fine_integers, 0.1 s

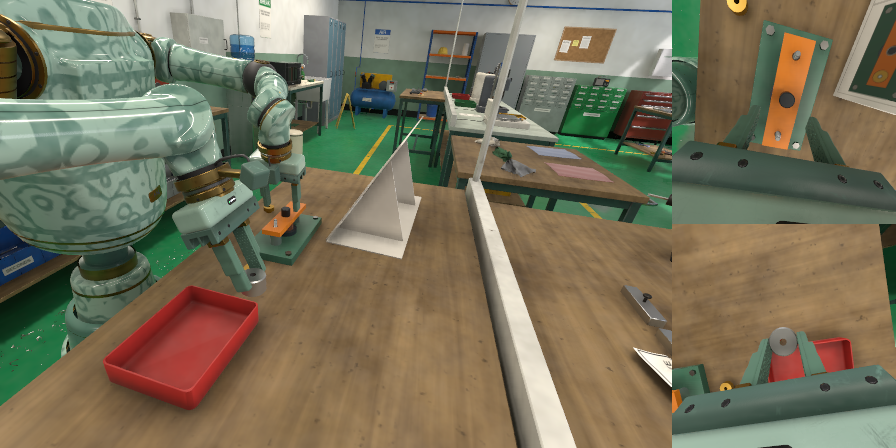R 434 -353 142, 36 -12 -92, -28 -96 1, 34. L 445 -26 107, 6 19 -98, 95 -30 0, 62. Base. Camera 523 -742 425, 6 89 -46, 100 -4 6
43447,-35287,14227,29897,-4188,5879,3440,44489,-2599,10668,-24244,-17849,-2499,6165,0,0,0

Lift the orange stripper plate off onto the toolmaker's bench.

43440,-35273,14295,29886,-4187,5891,1,45139,-827,8679,-24012,-17689,-2826,6165,8,-1,0
